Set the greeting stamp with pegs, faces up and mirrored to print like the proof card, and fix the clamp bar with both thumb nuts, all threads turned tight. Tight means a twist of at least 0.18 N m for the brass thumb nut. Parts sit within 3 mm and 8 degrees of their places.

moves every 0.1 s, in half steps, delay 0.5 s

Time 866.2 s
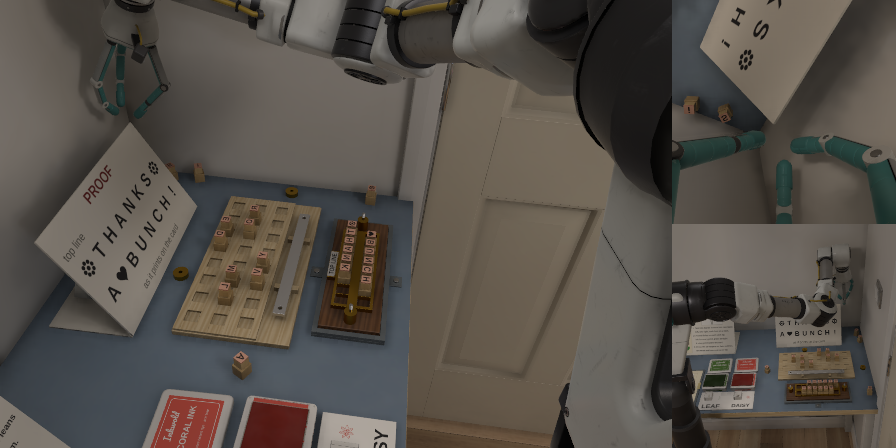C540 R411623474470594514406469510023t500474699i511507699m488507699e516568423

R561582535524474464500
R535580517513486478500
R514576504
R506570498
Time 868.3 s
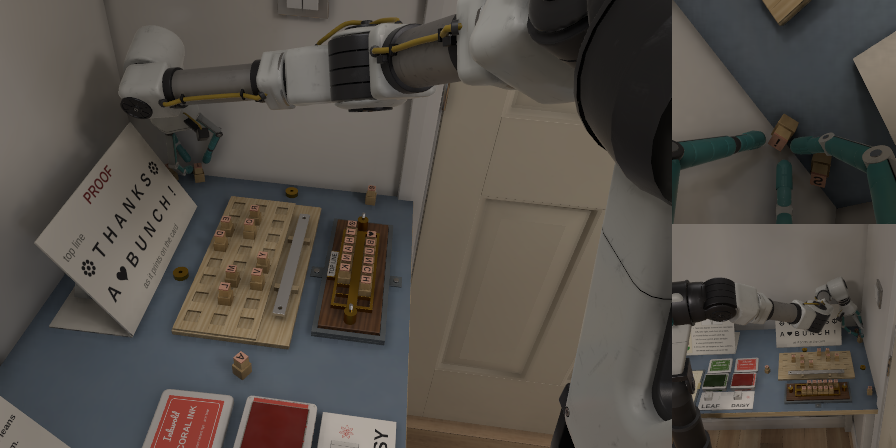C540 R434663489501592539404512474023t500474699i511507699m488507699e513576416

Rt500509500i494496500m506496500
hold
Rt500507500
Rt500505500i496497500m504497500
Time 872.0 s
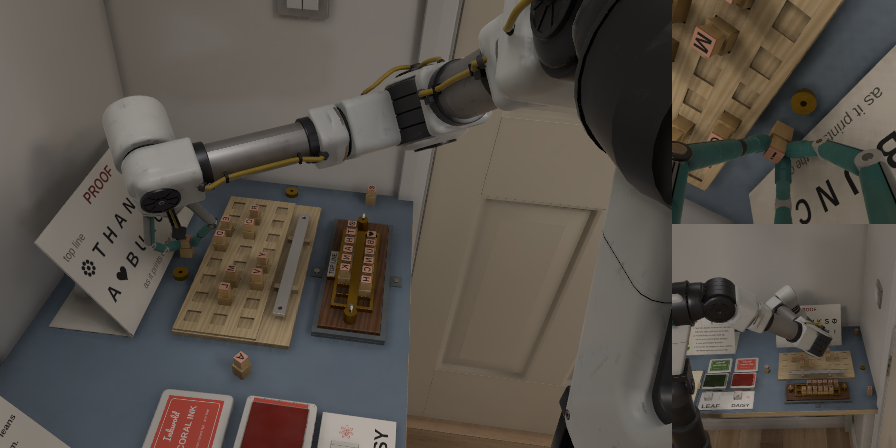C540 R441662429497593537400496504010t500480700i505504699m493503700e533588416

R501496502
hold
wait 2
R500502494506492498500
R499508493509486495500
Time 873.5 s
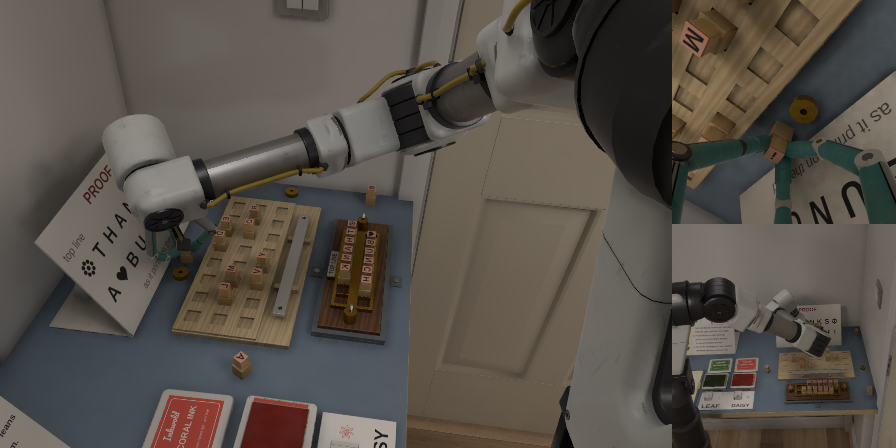C540 R440665429497591541400498496010t500480700i505504699m493503700e532589415

Rt500493499i507502500m495503499
Rt500490498i510503498m490503498
Rt500491498m489501498
Rt500494499i504502499m495500500
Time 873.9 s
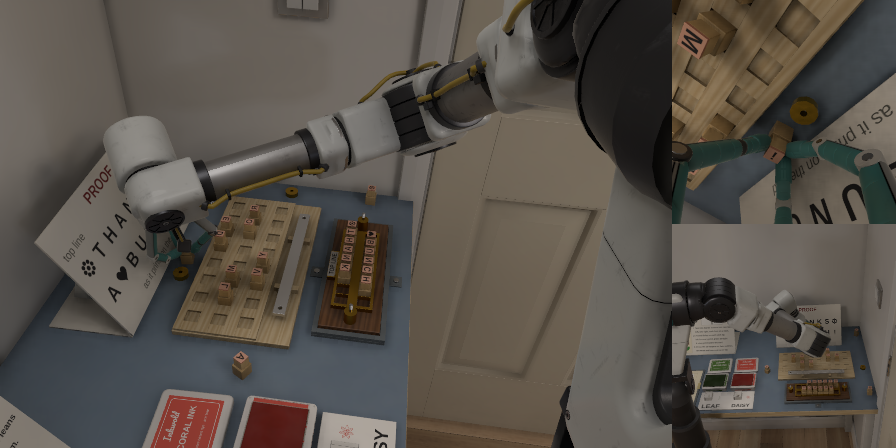C540 R440665429497591541400498496011t500479700i505505699m493504700e532589415

Rt500500501i498500501m501499501
Rt500502501m504500501
Rt500504501i497499501
hold
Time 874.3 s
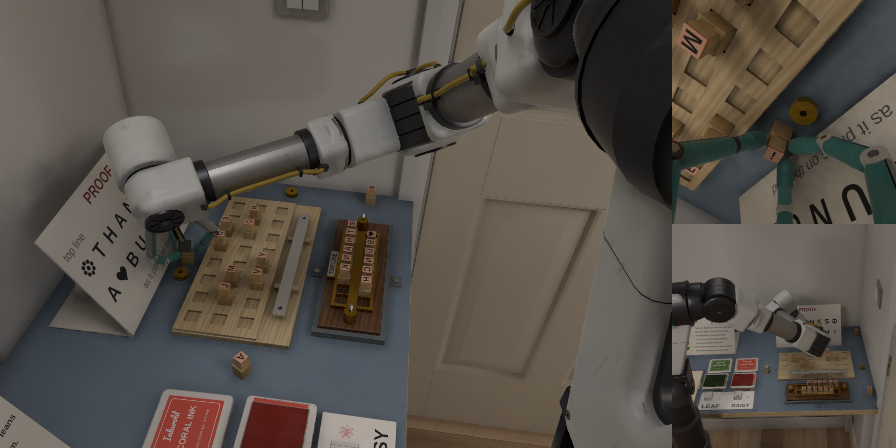C540 R440665429497591541400498496024t500472699i512507699m488507699e532589415

hold
hold
R502476499
R502452499
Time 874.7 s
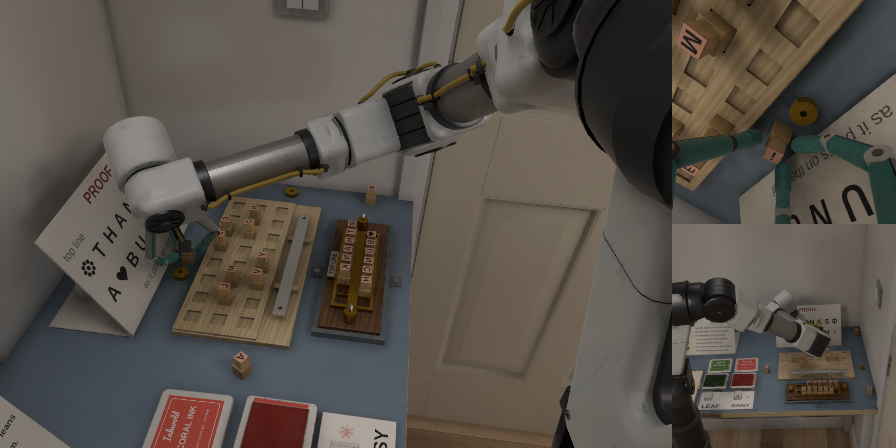C540 R440665429497591541400498496024t500472699i512507699m488507699e532589415

R501422507498498501500
R502408521497494503500
R503424563493484504500
R503454605490474506500
R503480636487466509500
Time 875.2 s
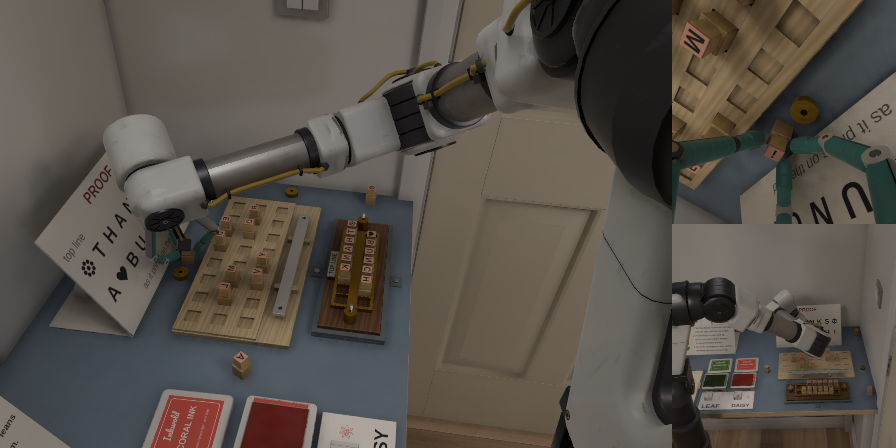C540 R440663429497591541400498496023t500473699i511507700m488507699e533589415

R500490649486462512500
R495492649488462513500
R485492646490464513500
R464494640493472511500
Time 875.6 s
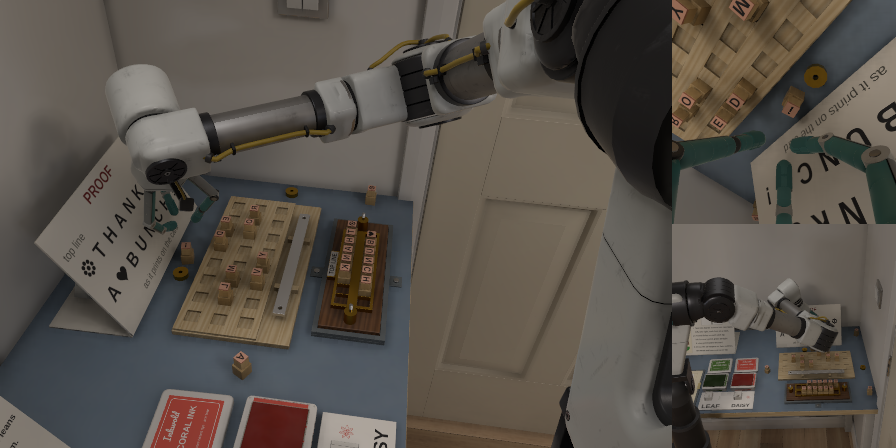C540 R440650435493592538401496491023t500474699i511507700m488507699e535582421

R445496630496480511500
R427502606498488507500e390554457
R422510582e361568435
R437526546e368558434
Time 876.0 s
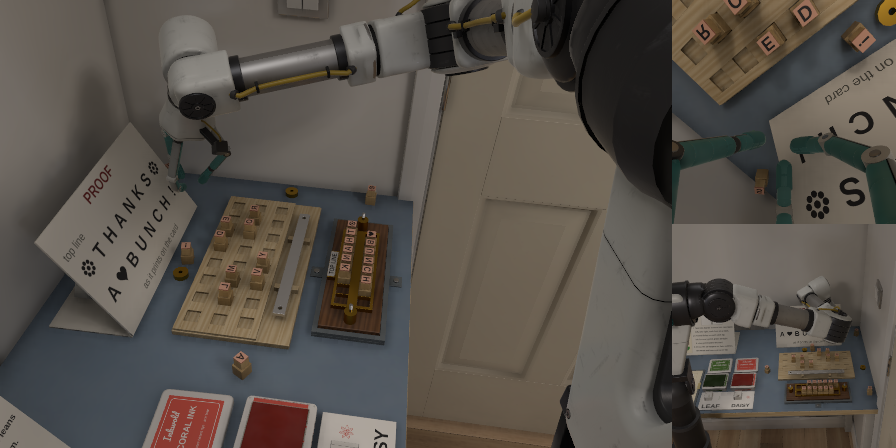C540 R438649461480594527406488469023t500474699i511507700m488507699e543567430

R460538518e404536448
R484534500
hold
R502502496503500500500
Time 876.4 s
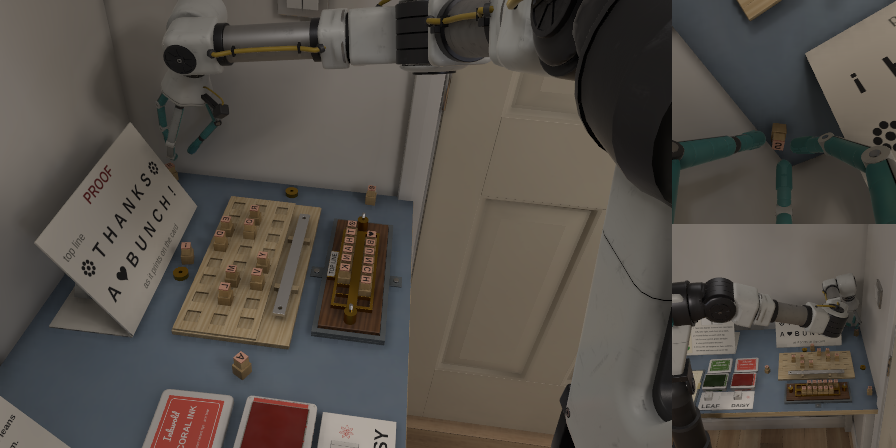C540 R426650485471594520411482459023t500474699i511507700m488507699e528571425

hold
hold
hold
hold
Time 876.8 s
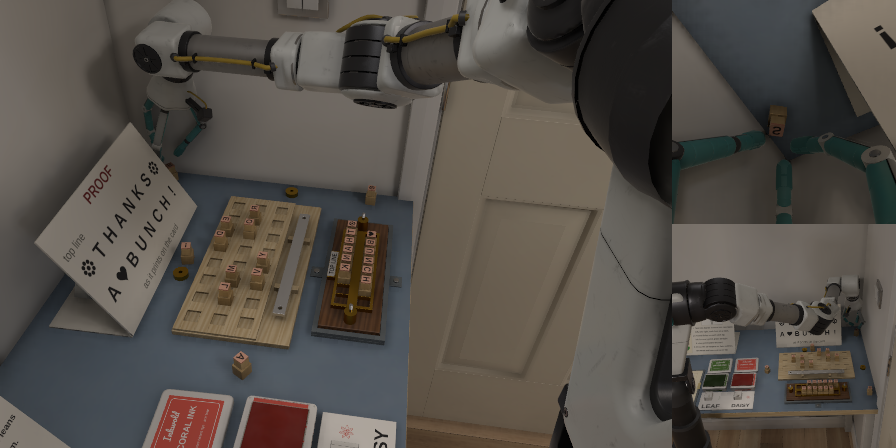C540 R421656488472594520411482459023t500474699i511507700m488507699e518575420

hold
R506496495
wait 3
R503510497
R500526497501500502500
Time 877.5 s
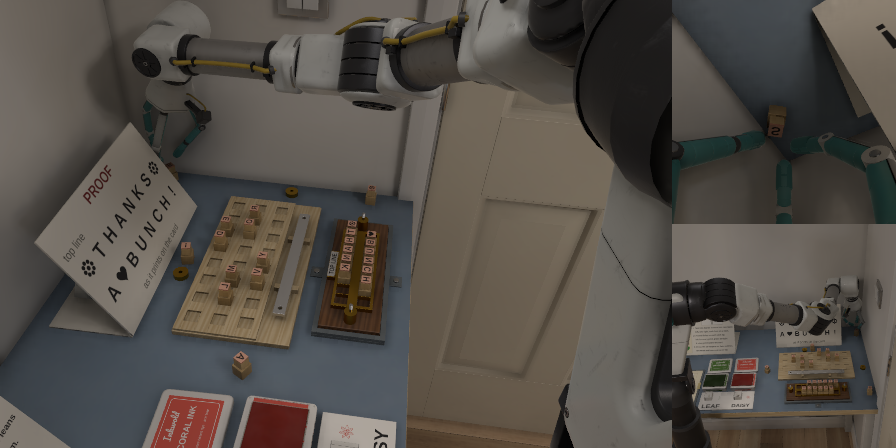C540 R421656488472594521411482458023t500474699i511507700m488507699e517576419

R500538497
R502538496
R505524496
hold
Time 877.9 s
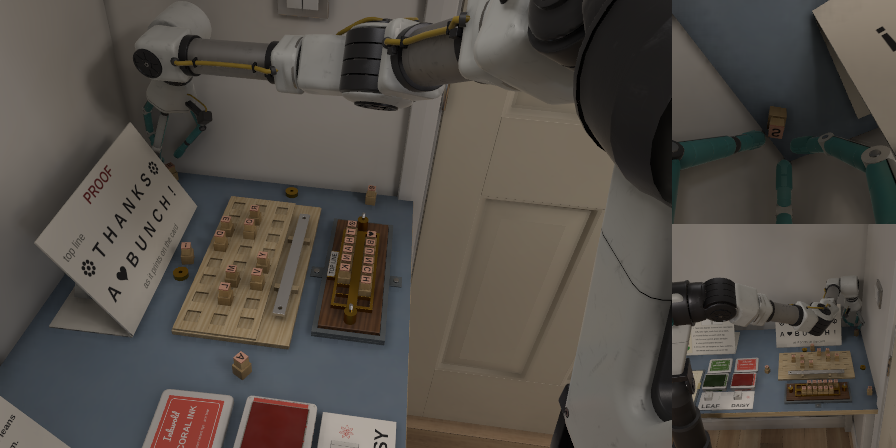C540 R421656488472594521411482458023t500474699i511507700m488507699e517576419

hold
hold
Rt500509500i494496500m506496500
hold
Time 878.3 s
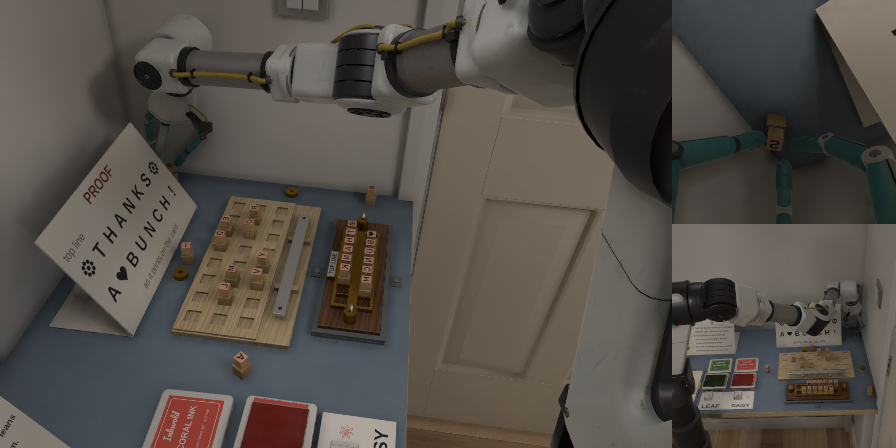C540 R420662488471593521411482458023t500474699i511507700m488507699e515577417

Ri495497500
Rt500503500i497498500
Rt500505499i495497498m505498500
Rt500507499i493495498m506497500
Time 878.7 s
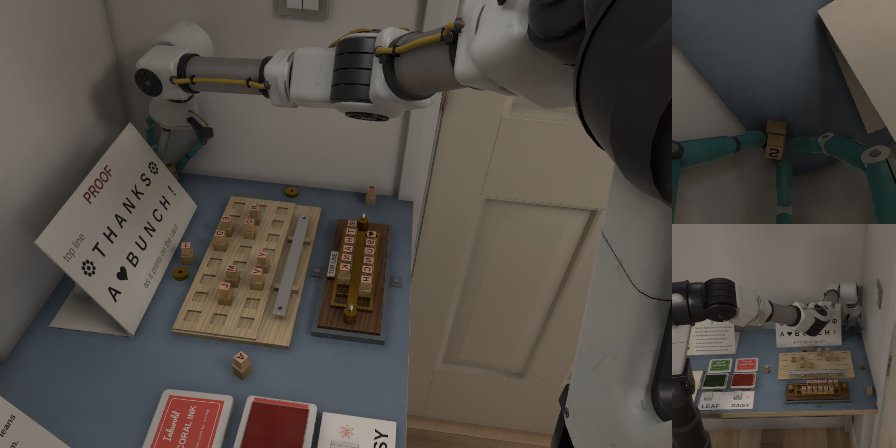C540 R420664488471593522411482458020t500475699i510506700m489506699e514578416

Rt500508498i492494496m508496499
Rt500508498i491493496m509495498
Rt500509497i490491494m509495495
hold
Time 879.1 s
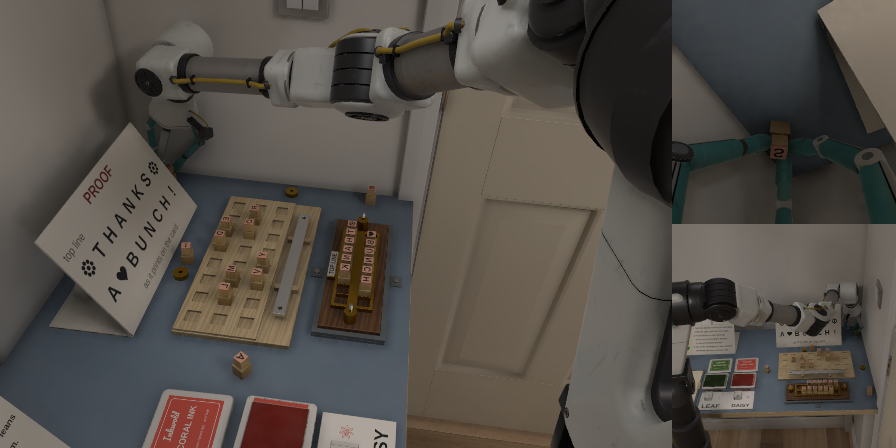C540 R420664488471593522411482458012t500480700i507505700m492504700e514578416

hold
hold
hold
R520496493
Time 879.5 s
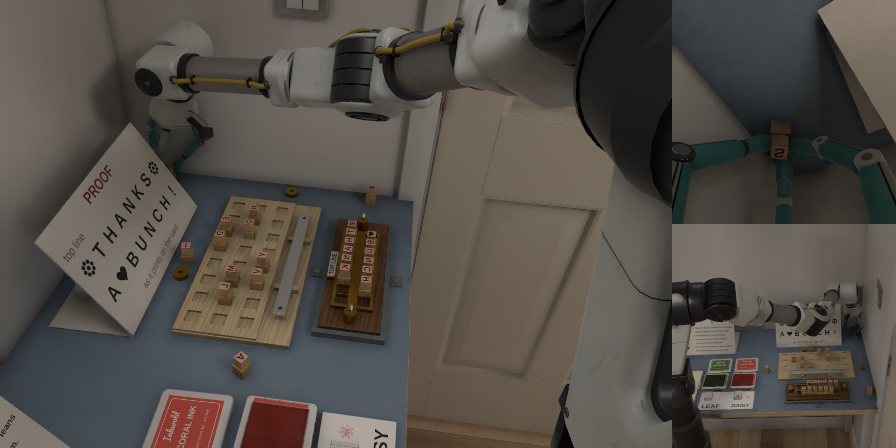C540 R420664488471593522411482458009t500482700i506505700m494504701e514578416

R538496489499502498500
R555496485
R563496481497500497500
R563496481
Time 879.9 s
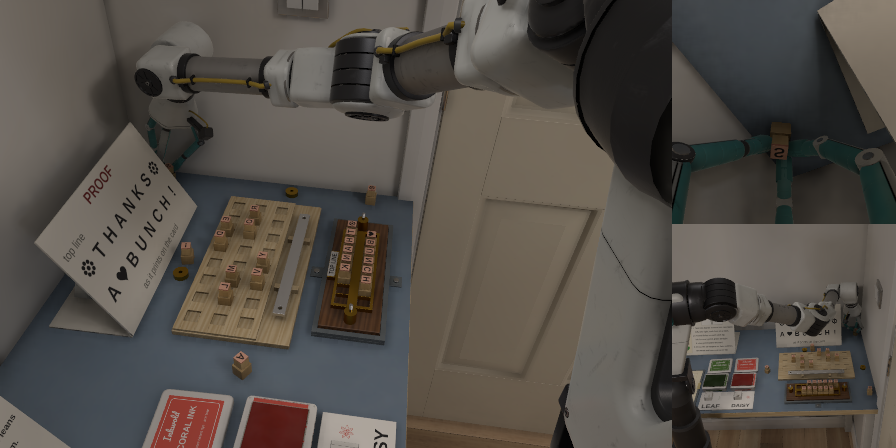C540 R420664488471593522411482458009t500482700i506505699m494503700e514578416

R561496480497500497500
R557496475497504497500
R554496470496510495500
R547496463496516495500
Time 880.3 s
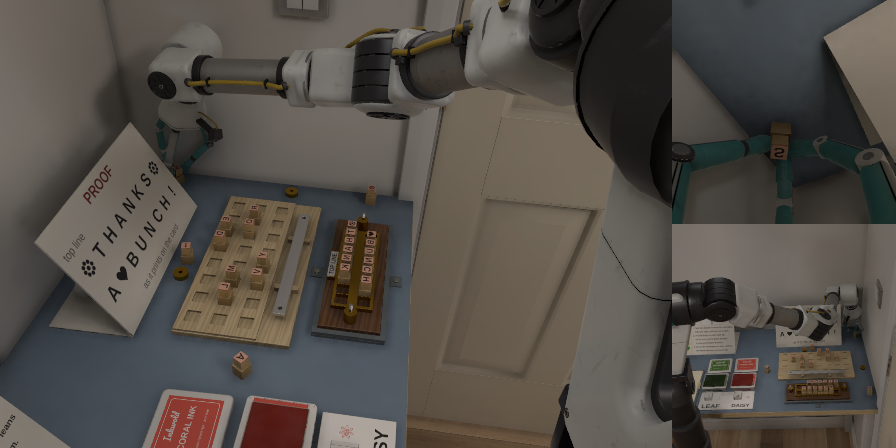C540 R428664486472594521410483459009t500482700i506505699m494504700e525579420

R539496456496524495500
R533496449497530497500
R527496448497532497500
R522500452497530497500
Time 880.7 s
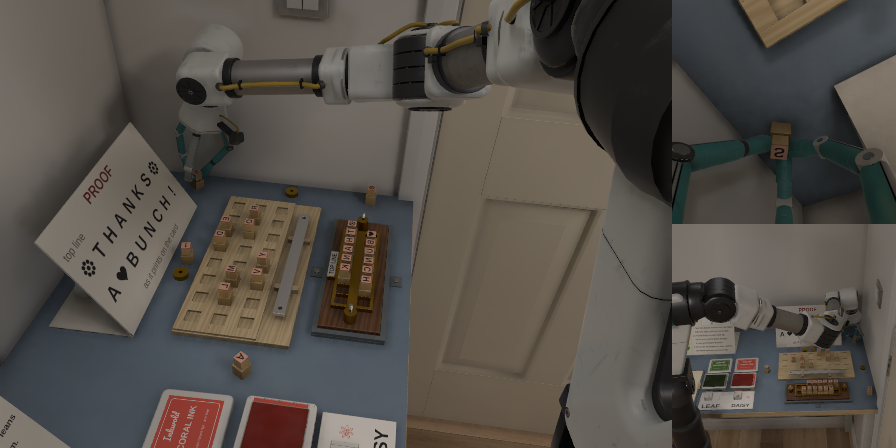C540 R438664482475594521409484461009t500482700i506505699m494503700e537577423

R517502462499524496500
R511500475
R505500488499506498500
hold
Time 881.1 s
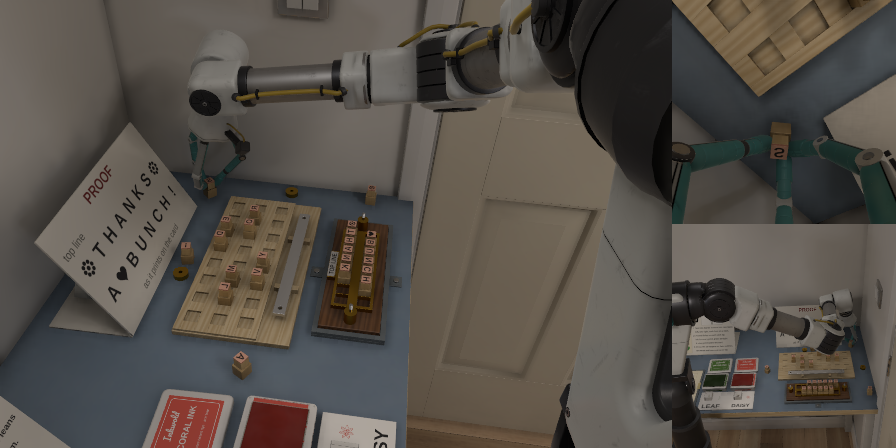C540 R444664475480595523404485477009t500482700i506505699m494503700e543579423

hold
R503498497
Rt500489500i505503500m495503500
Rt500487500i509505500m491505500
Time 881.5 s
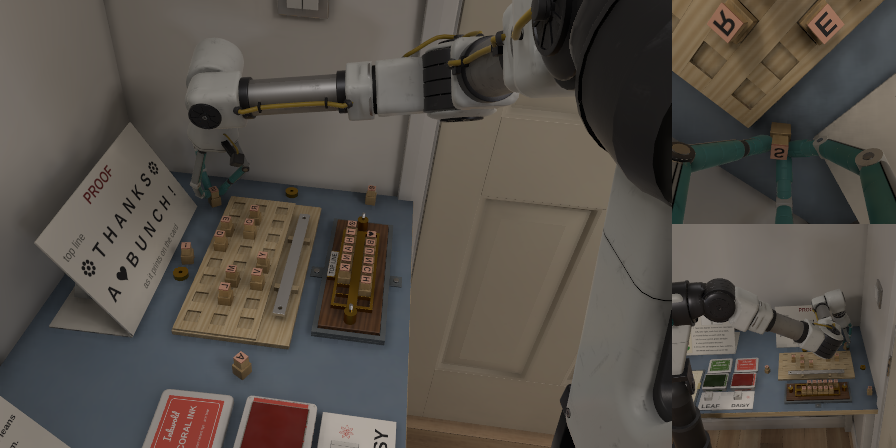C540 R446664470484596524402487487009t500482700i506505699m494504700e544581422

Rt500488499i511507500m488507500
Rt500494499i505503500m495503500
Rt500501500i499499500m502499500
Rt500504501i496497500
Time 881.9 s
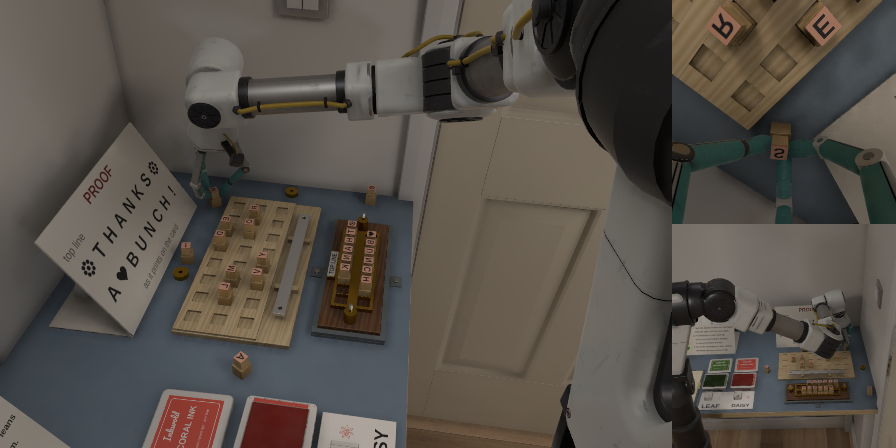C540 R446664470484596524402487487010t500481699i507505699m494504699e544581422

Ri497497501
hold
Ri499499500
hold
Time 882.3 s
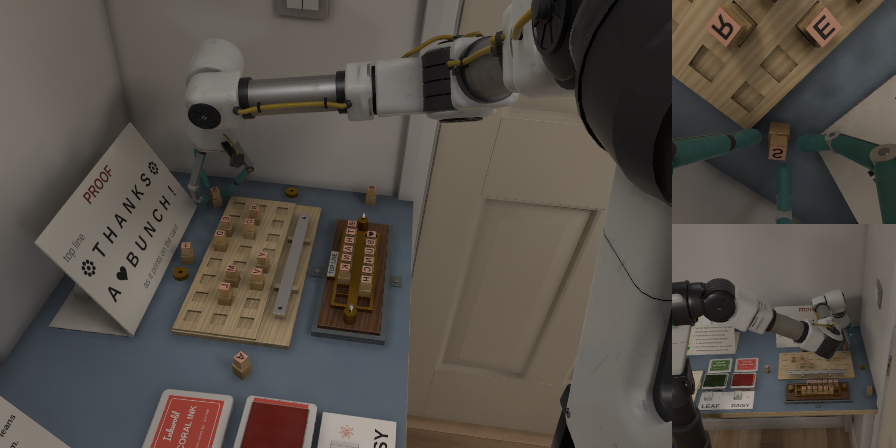C540 R446665470484596524402487487031t500469699i515510699m485509699e544581422

hold
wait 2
R502496499
hold
hold
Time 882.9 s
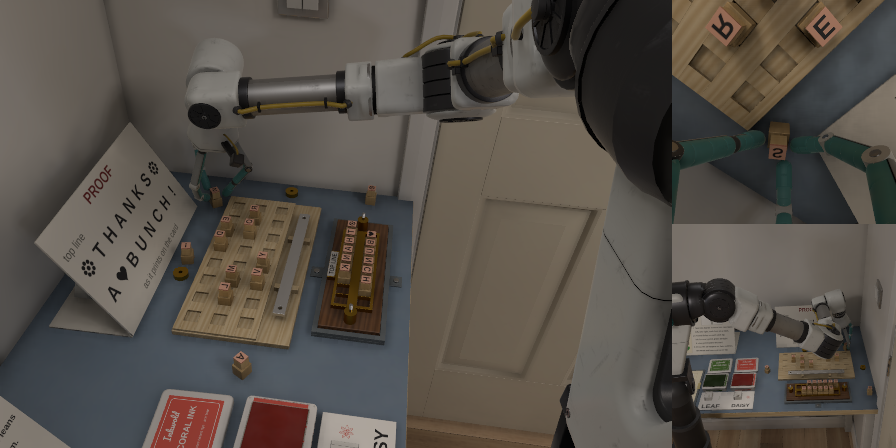C540 R446664470484596524402487487023t500473700i511507699m488507700e544581422

R502472499
R502446499502498499500
R502420499500482494500
R505414496502460487500
R505430496500428479500
R506458495501404473500
R507482496498388470500
R507492496498384470500
